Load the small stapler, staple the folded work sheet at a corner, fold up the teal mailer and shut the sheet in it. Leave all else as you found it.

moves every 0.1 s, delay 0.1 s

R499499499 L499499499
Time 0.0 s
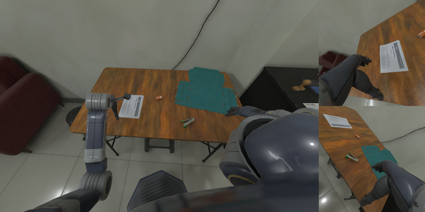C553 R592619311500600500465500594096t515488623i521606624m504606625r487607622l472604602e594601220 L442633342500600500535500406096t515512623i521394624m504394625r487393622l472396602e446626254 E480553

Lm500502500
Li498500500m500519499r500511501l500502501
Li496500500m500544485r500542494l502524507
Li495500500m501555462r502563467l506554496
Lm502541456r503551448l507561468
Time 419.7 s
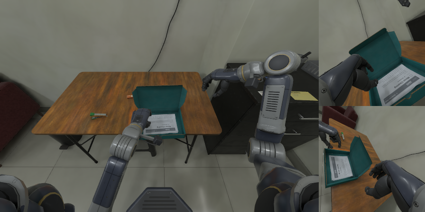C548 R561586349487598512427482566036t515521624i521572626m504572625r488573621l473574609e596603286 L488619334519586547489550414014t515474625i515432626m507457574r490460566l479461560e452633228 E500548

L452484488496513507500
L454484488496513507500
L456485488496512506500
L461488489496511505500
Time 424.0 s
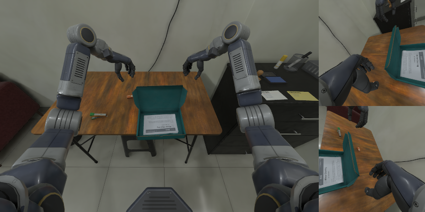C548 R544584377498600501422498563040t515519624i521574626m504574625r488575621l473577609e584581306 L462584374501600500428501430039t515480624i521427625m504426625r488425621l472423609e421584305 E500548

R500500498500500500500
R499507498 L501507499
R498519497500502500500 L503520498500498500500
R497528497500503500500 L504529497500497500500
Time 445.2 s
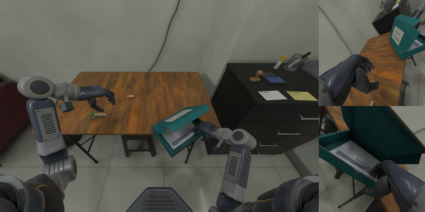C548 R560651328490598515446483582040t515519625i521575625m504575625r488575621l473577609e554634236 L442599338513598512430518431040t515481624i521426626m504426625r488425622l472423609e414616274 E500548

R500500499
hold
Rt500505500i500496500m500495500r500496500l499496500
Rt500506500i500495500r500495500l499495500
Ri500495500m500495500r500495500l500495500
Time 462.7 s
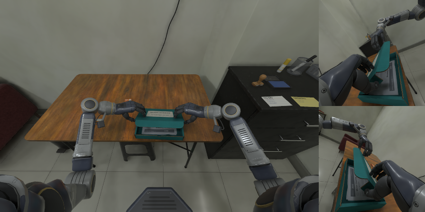C548 R530628338451587511421451536043t514515625i520573625m504573625r488569621l472571610e598619255 L476629341549587506417548472040t515481624i521425625m504426625r488425622l472423609e431627264 E500548

R498521491502492503500 L501520491502508497500
R498522493502492503500 L501521492502508497500
R498518494502493502500t501506499i501500500 L501517494502507498500i500503500
R498509496t501505499 L501508496t501490499
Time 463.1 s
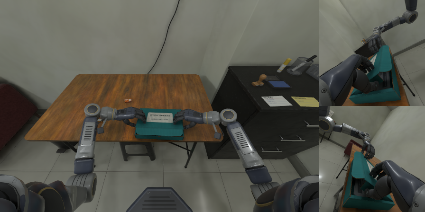C548 R530637335447584508419447526043t514515625i521573625m504573625r488569621l472571610e595622254 L476637338553585503417552483039t515480624i521425625m504426625r488425622l472423609e432628263 E500548

Li500503500
Rt501506500i500499500 Lt501491499
Rt501508500i500498500
R499501499t501509500 L501500499
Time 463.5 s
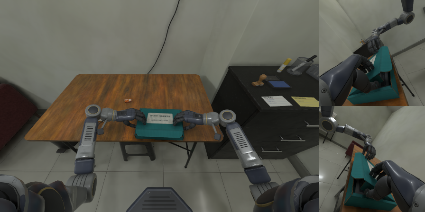C548 R530637335447584508419447525043t514515624i521573625m504573625r488569621l472571610e595622254 L476637337553585502417553483039t515480624i521426625m504426625r488425622l472423609e432628263 E500548

R502501499 L498500499e495498501
R505500498t501507499 L494500499
R507500498t501504500i500498500 L492500500t501492499i500504500
R507500499t501502500 L493499500
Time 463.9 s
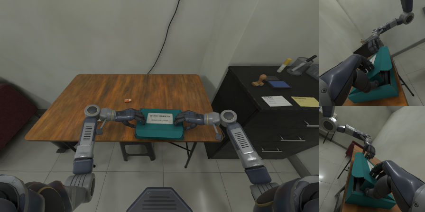C548 R532638334447584508419447525040t514519624i521574626m504573625r488569621l472571610e595622253 L474638337553585502417553484036t515477624i521425626m504426625r488425622l472423609e430628263 E500548

Rt501500500i500499500m500501500 Lt501496499
L498500499t500499500i499503499
Ri500500499r500505500l500505500 Lt500502500i499502499
Lt500504501
Rt500501500 L500500499t500506501i500501500
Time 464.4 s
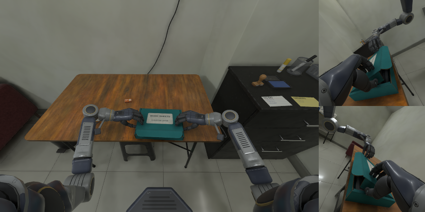C548 R533638335447584508419447525041t515519624i521574625m504574625r488572621l472574610e595622253 L473637338553585502417553484032t516474624i521427625m504426625r488425622l472423609e430628263 E500548

Lt500506501
Ri500500501
Li501500500
hold
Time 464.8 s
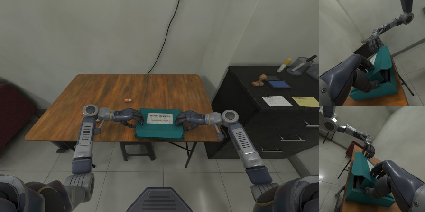C548 R533638335447584508419447525040t515520624i521574626m504574625r488574621l472576610e595622253 L473637338553585502417553484039t515480625i521427625m504426625r488425622l472423609e430628263 E500548

hold
R500500498 L498495499i500499500
L496489499
R500500499i500500499 L494483500
L493480500
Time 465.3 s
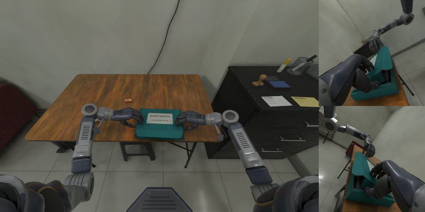C548 R533638334447584508419447525040t515520624i521575626m504574625r488574621l472576610e595622253 L472635337553585502417553484039t515481625i521426625m504426625r488425622l472423609e429627263 E500548

L493475500
L494472499
Ri500499500 L500475496499495502500
L507481493497490504500
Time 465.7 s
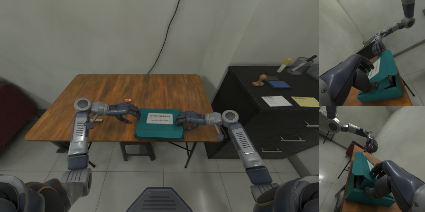C548 R533638334447584508419447525040t515520624i521575625m504574625r488574621l472576610e595622253 L469623338552585503416552483040t515481625i521426625m504426625r488425622l472423609e427626266 E500548

L514489492497486505500
L518495491497484506500
Ri500499501 L519498490496483506500
L519498491496483506500
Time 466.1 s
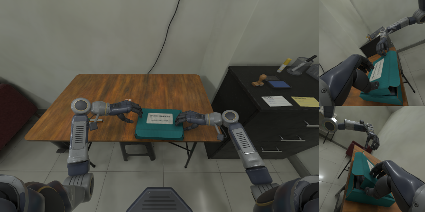C548 R533638335447584508419447525040t515520624i521575625m504574625r488574621l472576610e595622253 L475620334543590509418543462040t515481625i521426625m504426625r488425622l472423609e432629260 E500548

L519498491497483506500
L518498491497483506500
L519498491496483505500
L519498491496483505500
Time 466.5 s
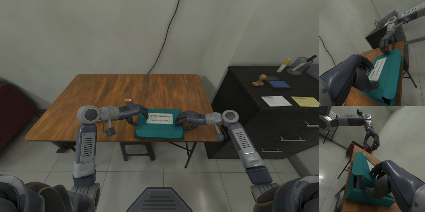C548 R533638335447584508419447525040t515520624i521575626m504574625r488574621l472576610e595622253 L482619332533593513426534442040t515481625i521426625m504426625r488425622l472423609e436631255 E500548

Ri500499499 L518498491496483506500
L518498491497483506500
L518498491497483506500
Ri500498500 L518498492496483506500
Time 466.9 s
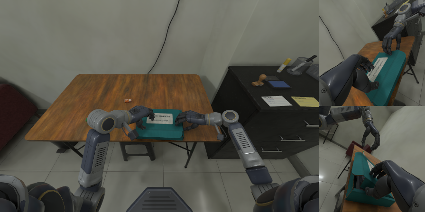C548 R533638335447584508419447525040t515520624i521575625m504574625r488574621l472576610e595622253 L491619327520597515444524421040t515481625i521426625m504426625r488425622l472423609e440632255 E500548

L518499492496483506500
L517499493497483506500
L514502494498486505500e504493525
L511507496498489503500e504495515
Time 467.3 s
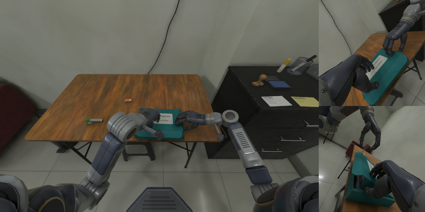C548 R533638335447584508419447525040t515520624i521575625m504574625r488574621l472576610e595622253 L498618324507599513464515408040t515481625i521426625m504426625r488425622l472423609e442629266 E500548

L506513498498494502500
L502517499499498501500
L499519500
L499519500
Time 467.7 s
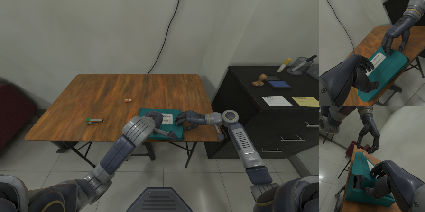C548 R533638335447584508419447525040t515520624i521574625m504574625r488574621l472576610e595622253 L501625324503599511472512405040t515481625i521426625m504426625r488425622l472423609e443631262 E500548

L499519500
L499518500
L500511500
hold
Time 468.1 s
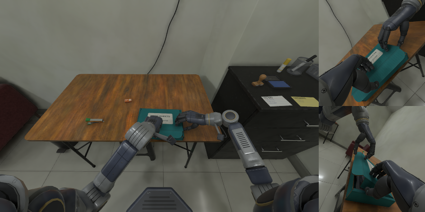C548 R533638335447584508419447525040t515520624i521574625m504574625r488574621l472576610e595622253 L501633324503599511471512405040t515481625i521426625m504426625r488425622l472423609e443633254 E500548

hold
R502494499
R504489499 Li500499500
R505484499i499500500
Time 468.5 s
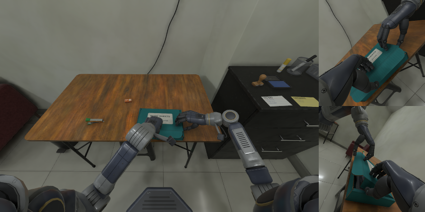C548 R534637335447584508419447525039t515520624i521573625m504574625r488574621l472576610e595621253 L501633324503599512471512405040t515481625i521426625m504426625r488425622l472423609e443633254 E500548

R506481499i500501500
R506476499
R506472500
R504473506499501496500e516483515
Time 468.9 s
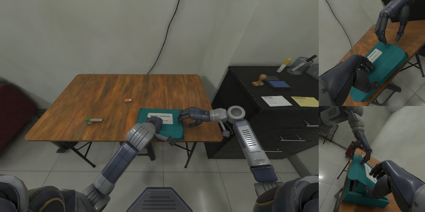C548 R537629335447584508419447525039t515520624i521574625m504574625r488574621l472576610e598619255 L501633324503599512471512405040t515481625i521425625m504426625r488425622l472423609e443633254 E500548

R502476516499503492500e520476524
R500482525498504488500
R498488532498505484500
R495491536498506483500
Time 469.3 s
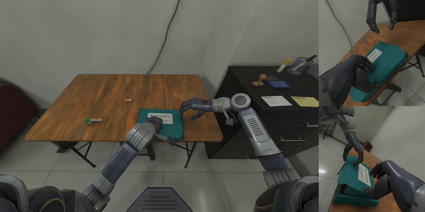C548 R538618343460591507413460530040t515520624i521574625m504574625r488574621l472576610e607606269 L501633324503599512471512405040t515481625i521425625m504426625r488425622l472423609e443633254 E500548

R491494538499505484500
R482503538499500486500
R474513538499495488500e476472548
R470521536498492490500e467476546
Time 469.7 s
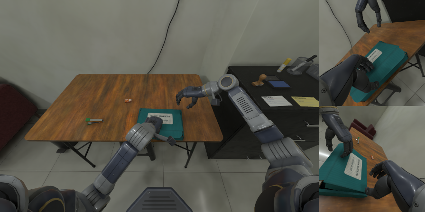C548 R535617358481598506408480534040t515520624i521574625m504574625r488574621l472576610e604595285 L501633324503599512471512405040t515481625i521425625m504426625r488425622l472423609e443633254 E500548

R469523534498491491500 L499500499
R469524532499491492500
R471525529499491493500
R478528519499493495500
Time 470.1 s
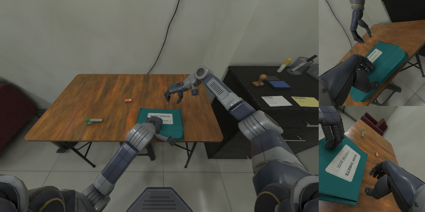C548 R523627374494600501403494522040t515520624i521574625m504574625r488574621l472576610e587586303 L501633324503599512471512405040t515481625i521425625m504426625r488425622l472423609e443633253 E500548

R487530509500496497500
R495530501501498498500
R499528496
R501524494
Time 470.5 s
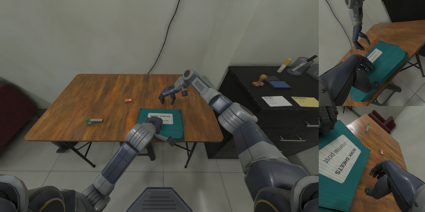C548 R516640380500600500401500515040t515520624i521574625m504574625r488574621l472576610e572585309 L501633324503599512471512405040t515481625i521425625m504425625r488425622l472423609e444633253 E500548

R500519494
R500513494
R500507493e504503498
R500502494
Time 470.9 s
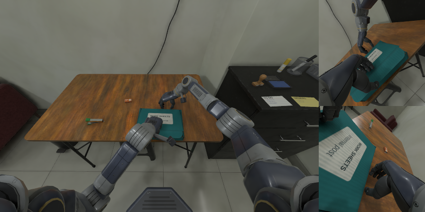C548 R516649378500600500401500515040t515520624i521574625m504574625r488574621l472576610e573590307 L501633324503599512471512405040t515481625i521425625m504425625r488425622l472423609e444633253 E500548

hold
hold
hold
L500501503
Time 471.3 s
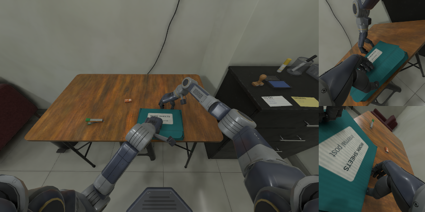C548 R516649377500600500401500515040t515520624i521574625m504574625r488574621l472576610e574590306 L501633324503599512471512405040t515481625i521425625m504425625r488425622l472423609e444633253 E500548

L500502507m500501500
L500502508501500500500
L500502508
L500502506502500499500
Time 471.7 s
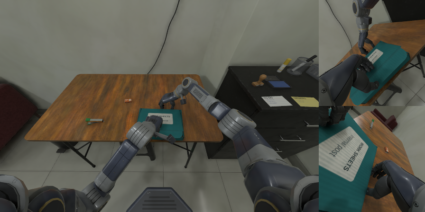C548 R516649377500600500401500515040t515520624i521574625m504574625r488574621l472576610e574590306 L501634327503599512471513405040t515481625i521425625m504427625r488425622l472423609e443632255 E500548

L500502503504500498500m500499500
L500503502506500498500t499498499
L499503502508500498500
L499504503510500497500t500496499
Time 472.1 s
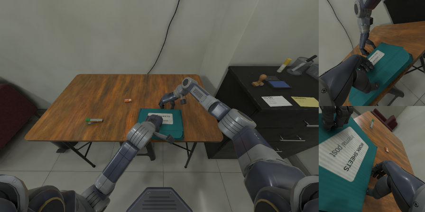C548 R516649377500600500401500515040t514520624i521574625m504574625r488574621l472576610e574590307 L501635329506598519472519406044t515484625i521425625m504426625r488425622l472423609e444633248 E500548

Rt501499500i500501500 L499505503511500497500t500494499
L499504504510500497500t500493500
L499504504509500498500t500491500
Ri501501500 Lt500490499
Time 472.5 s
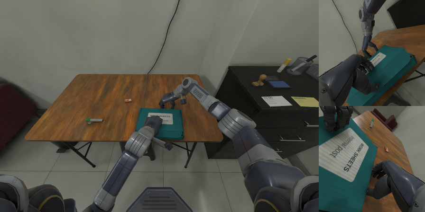C548 R517649377500600500401500515040t514519624i520574625m504574625r488574621l472576610e573590307 L501636331510594532473533410046t515487624i521425625m504426625r488425622l472423609e449634234 E500548

Rt502500500 Lt500488499
Ri502501500 Lt500487499
Rt503500500 Lt500486499
Lt500485498
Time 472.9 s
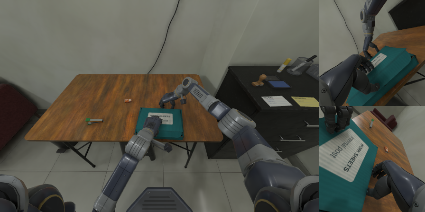C548 R517649377500600500401500516040t514519624i520574625m504574625r488574621l472576610e573590307 L501637331510594534473535411045t515486625i521425625m504426625r488425622l472423609e449634232 E500548

Lt500485498
Ri502502501 Lt500485498
Rt503500500 L499499504t501484498
L499498506501501500500t501484498
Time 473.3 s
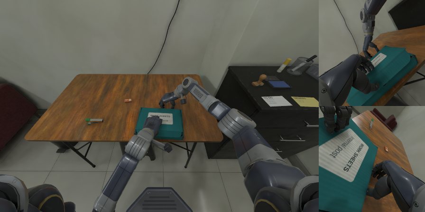C548 R517649378500600500401500516040t514519624i521574626m504574625r488574621l472576610e573590307 L501637331510594534473535411044t514484625i521425625m504426625r488425622l472423609e449634233 E500548

L499499507t501483498
L499501507502501499500
Ri502502500 L499503505t501482497
Rt503501500 L499505503503500500500t501481497
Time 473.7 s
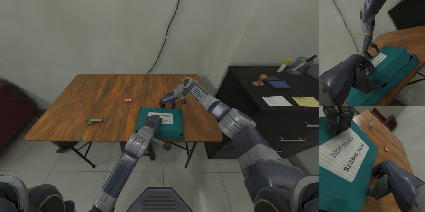C548 R517649378500600501401500516040t514519624i521574626m504574625r488574621l472576610e573590307 L501637333511593534471536411044t515484625i521425625m504426625r488425622l472423609e449634233 E500548

L499506503503500500500t501481497
Rt504501500 L500507503503500499500
L500507503t501482497
L499507503503500499500
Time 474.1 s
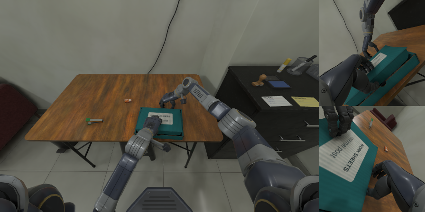C548 R517649378500600501401500516040t515519624i521574626m504574625r488574621l472576610e573590307 L501640333512593536471538412041t515482624i521425625m504426625r488425622l472423609e450633230 E500548

Ri503502499 L499505503t502481497
Lm500500501
Ri503502500
hold
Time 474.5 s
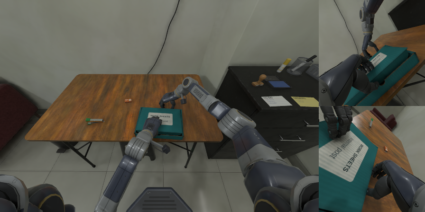C548 R517649378500600501401500516040t515520624i521574625m504574625r488574621l472576610e573590307 L501641333512592537472539412041t515481624i521425625m504425625r488425622l472423609e451633228 E500548

hold
R497499497 L500501499497500501500
R497499500 L500500496493500503500
R497499501 L500499494489500504500
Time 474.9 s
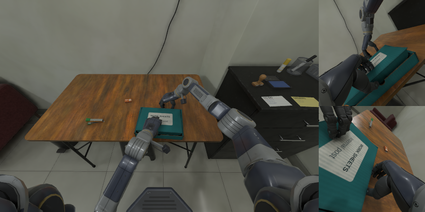C548 R517649378500600500401500516040t516519624i522574625m504574625r488574621l472576610e572589307 L500641333511593534471536411041t515480625i521424625m504423625r488425622l472423609e450633231 E500548

R498499502 L501498492487500504500i500502500m500504500
L501499493485500504500i500503500m500507499
Rt498500500i500500501 L501499495483500505500t500492498i500504500m500508499
Rt497500500i498499500 L501500496482500506500t499497499m500510499e484490560
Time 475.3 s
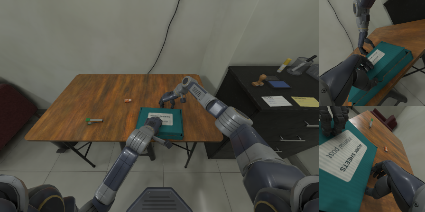C548 R516649379500600500401500515041t518520624i523576625m504574625r488574621l472576610e571589308 L501640330506598519470520407033t517469623i521423626m503420626r488425622l472423609e445634244 E500548

L501499497483500506500t499504501i500503500m501508499
L500499497485500505500t499511502m501506499
R500499499i499499500 L500499497488500504500t499513502
L500500497492500503500t499510501m500498500
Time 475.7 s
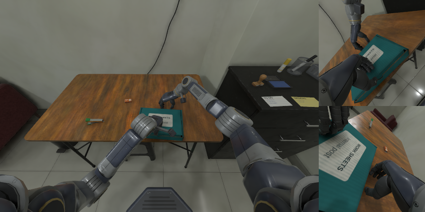C548 R516649379500600500401500515040t515520624i521575625m504574625r488574621l472576610e571589308 L501639328498600493470493405029t515472624i521426626m504430625r488425622l472423609e441628268 E500548

L500501497495501501500t500506501m500496501
L500504497t500503500m500496500
L500507497500500500500
L500509496502500500500
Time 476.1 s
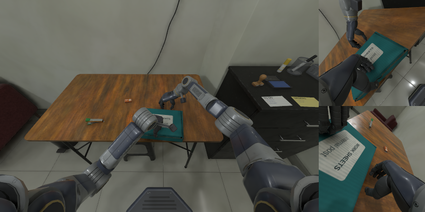C548 R516649379500600500401500515040t515520624i521574625m504574625r488574621l472576610e571589308 L501640327496599487470486406039t515480624i521426626m504427625r488425622l472423609e442628269 E500548

L500508496i500500499
L500508496502500500500
L500508497502500499500
hold
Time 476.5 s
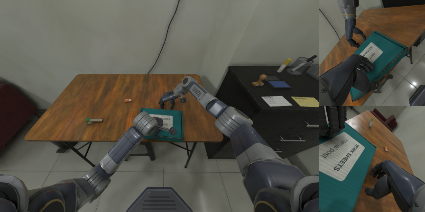C548 R516649379500600500401500515040t515520624i521574625m504574625r488574621l472576610e571589308 L501643327496599490470489405039t515481624i521426625m504426625r488425622l472423609e442629266 E500548

Li500500501
L500502498m500499501
hold
R500497499t500496500i500504500m500504500r500505500l501505500
R500487501t500487500i500513500m500513500r500513500l501513499
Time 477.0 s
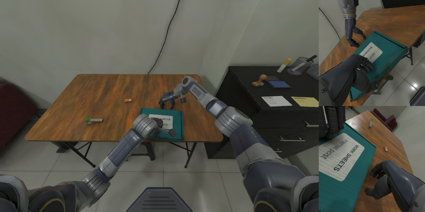C548 R516649379500600500401500515040t515520624i521574625m504574625r488575621l472576610e571588308 L501643326497600491470491405039t515481624i521426625m504426625r488425622l472423609e442630264 E500548

R500475502t500485500i500515500m500514500r500514500l500514499
R501469503r500510500
R502468502500501500500 Lm499499500
R508469496500505501500i500501500e520491498
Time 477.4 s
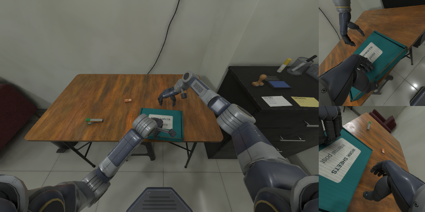C548 R517639381500600500401500515069t515505624i521589626m504588625r488589621l472591608e573584309 L501643326497600491470491405039t515481624i521426625m504426625r488425622l472423609e442630264 E500548

R516472489500509502500 Li501499501
R524481482501513502500
R528489477501516503500
R529493475500518503500 Lm501500500
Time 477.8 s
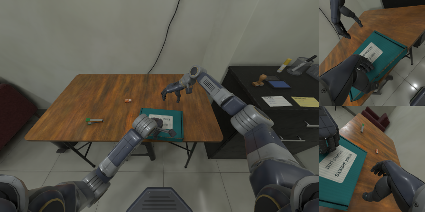C548 R525629375498600502405497531070t515504624i521589626m504589625r488589621l472591608e591587301 L501643326498600491470491405040t515481624i521426626m503425625r488425622l472423609e442630264 E500548

R529493475500518503500
R528492475501517503500e534510466
R528492475501517503500e530508465
R528492474500517503500 Li500498500
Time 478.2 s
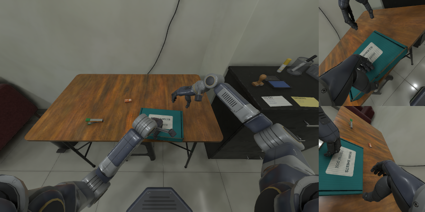C548 R538625365494600504417492556070t515504624i521589626m504589625r488589621l472591609e606592285 L500643326497600491470491405040t515481624i521426626m504425625r488425622l472423609e441630264 E500548

R528492475500517503500
R528492475501517502500
R528493475500517502500 Li501498500
R528493476500517503500e512508463
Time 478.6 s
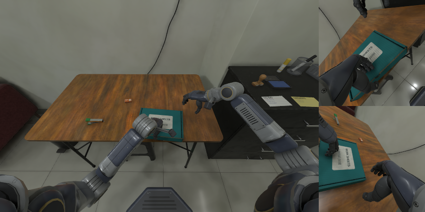C548 R550622354491599508436488576070t515504624i521589626m504589625r488589621l472591609e614597267 L500643326497600491470490405040t515481624i521426626m504425625r488425622l472423609e441630264 E500548

R528493476501517503500
R528493475500517502500
R528492475500517502500
R528492476500517503500
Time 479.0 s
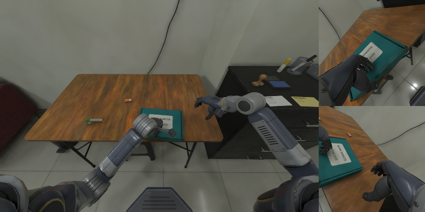C548 R563619344489599511459485590070t515504624i521589626m504589625r488589621l472591609e616602250 L500643327497600491470490405040t515481624i521426625m504425625r488425622l472423609e441630264 E500548

R526493477500516503500
R522494480500514502500e497505471
R517496484500511501500e497502478
R509498491500506500500 Li500499500
